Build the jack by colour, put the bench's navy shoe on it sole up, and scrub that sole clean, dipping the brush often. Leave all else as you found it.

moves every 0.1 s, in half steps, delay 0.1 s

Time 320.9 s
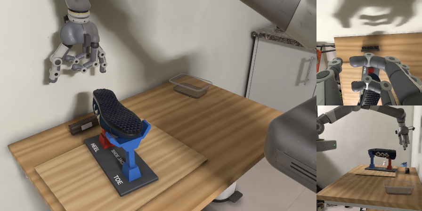C530 R433596464486598513578503563146t500413675i530474628m500582679r470474627e516506394

R491586509i500500495r500501495
R497598502502496499500i500501496r500501496
R500598500i500501496r500501496
R500588500i500501496
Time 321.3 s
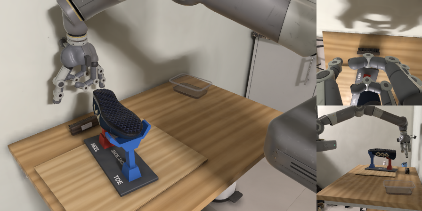C530 R431616465489599513574499567146t500413675i530474622m500582679r470474621e512517397

R501568502r500500498
R502544499t500502500
R502520499t500504500
hold
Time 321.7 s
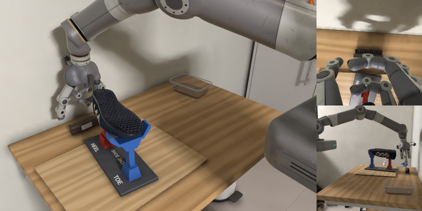C530 R431627465489599513574499567143t500416675i530475619m500582679r470475619e510522397

hold
R500516500496500498500t500502501
R497532500495502496500
R498546501495502496500t500502500
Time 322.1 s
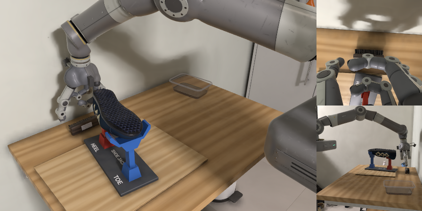C530 R431630465490599511575500567141t500418676i530475619m500582679r470475619e509525399

R500546503496500498500t500501500
R501546502
R500542500
R500530500500500500500
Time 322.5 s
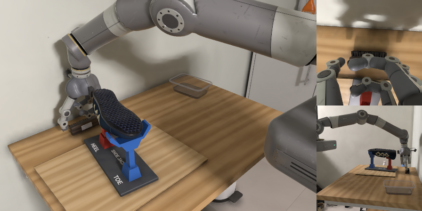C530 R431640465492599509575500567140t500419676i530475619m500582679r470475619e508533402

R500520500
hold
hold
hold
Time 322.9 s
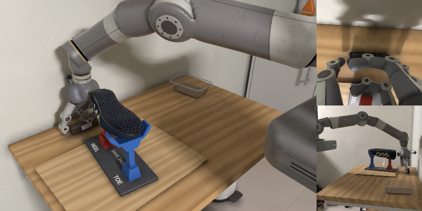C530 R431643465492599509575500567140t500419676i530475619m500582679r470475619e508535402

hold
Rt500500499m500496500
Rt500510503m500485504
Rt500523506m500485504
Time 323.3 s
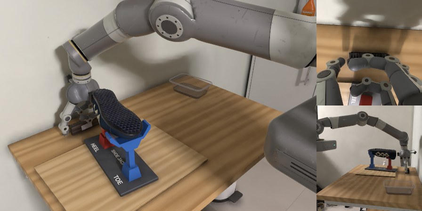C530 R431643465492599509575500567133t500421676i530475619m500577679r470475619e508534402

Rt500523506m500485503
Rt500524504m500484502
Rt500524503
Rt500524502
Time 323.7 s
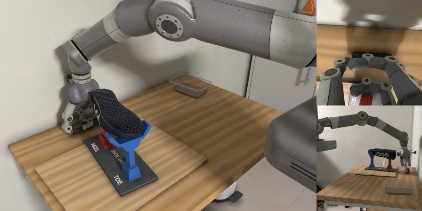C530 R431643465491599509575500567112t500437681i530475619m500573681r470475619e508534402

Rt500521502m500481503
Rm500477503
Rt500517501m500475503
hold
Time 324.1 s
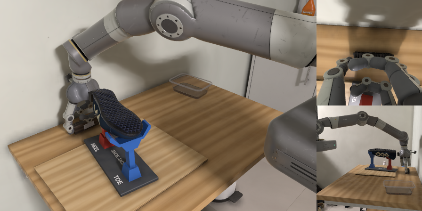C530 R431642465491599509574501567112t500441683i530475619m500576681r470475619e508534402

hold
R504478502
R510454507
R533446528
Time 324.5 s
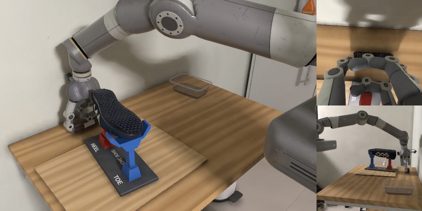C530 R432638465491599509574500567112t500441683i530475619m500576681r470475619e509530402

R561456552
R575468569
R578476569499500498500
R582474561498496494500
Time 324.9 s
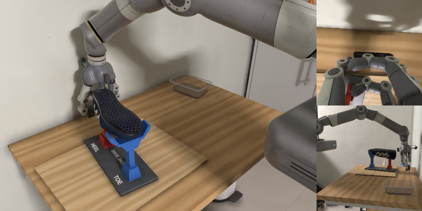C530 R447630479491599509575500567112t500441683i530475619m500576681r470475619e515520407

R587464551500490490500
R586454529498482484500
R581450510499474478500
R577456501498472474500
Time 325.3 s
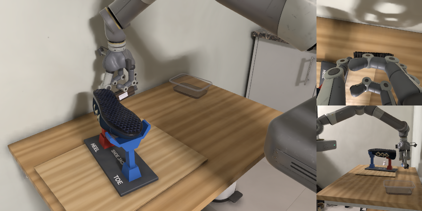C530 R466621486501600508565493576112t500441683i530475619m500576681r470475619e521510410

R574464496498472474500
R572472497498472474500
R575480497500472473500
R575488495499472471500
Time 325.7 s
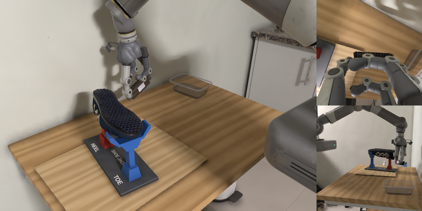C530 R483615486517598509545484588112t500441683i530475619m500576681r470475619e523504407

R574490493497472472500
R574494496498470474500
R575496497500470473500e497490475
R575498495500472473500e494492475
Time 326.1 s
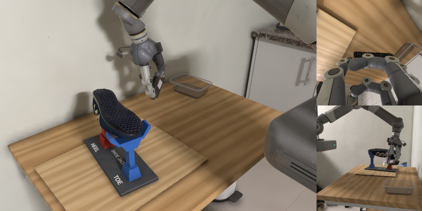C530 R500613485533593514520478595112t500441683i530475619m500576681r470475619e524500403

R572502494498472474500e497490475
R574504496498472474500e498490477
R575504495498472474500
R575506495498472474500
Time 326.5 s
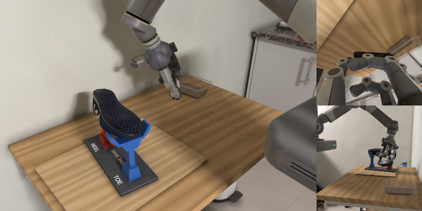C530 R516614484546586522495478597112t500441683i530475619m500576681r470475619e524497398

R575508495501472474500
R574512493501472474500
R574514493500472476500
R575516495498472474500
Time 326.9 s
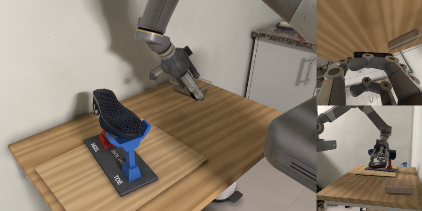C530 R533616483556576533470482594112t500441683i530475619m500576681r470475619e523497393

R575518495498472474500
R575526495500472476500
R575532495500472476500
R578542495500472476500
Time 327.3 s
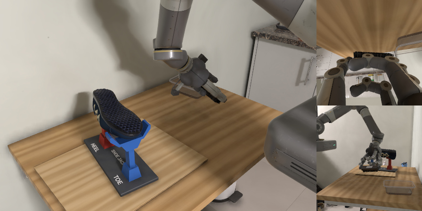C530 R550621482561566544448490585112t500441683i530475619m500576681r470475619e518501388

R575552495500472476500
R570562494501474477500
R558568495500478480500
R536562496499486488500
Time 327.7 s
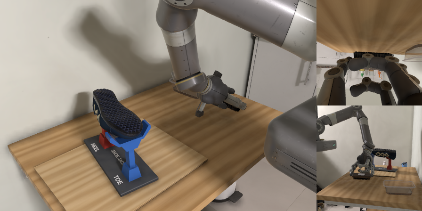C530 R566634481562555556432501573112t500441683i530475619m500576681r470475619e507520381

R516548498499494496500
R506526498
hold
hold
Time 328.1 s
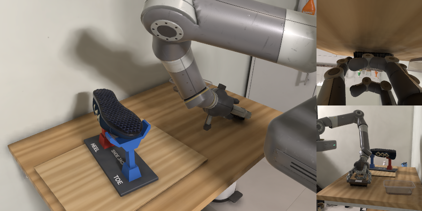C530 R568641481561554558430503571112t500441683i530475619m500576681r470475619e504528380

hold
R500502500
R498506501
R498506501
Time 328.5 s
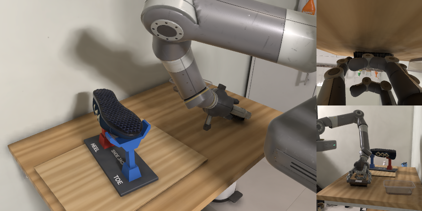C530 R568641481561554558430503572112t500441683i530475619m500576681r470475619e504529380

R500506500
hold
hold
hold
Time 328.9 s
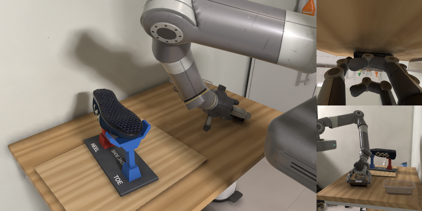C530 R568641481561554558430502572112t500440683i530475619m500576681r470475619e504529380

Rt500484496m500502501
Rt500486496m500501501
hold
R501500502500500500500t500485496m500506499
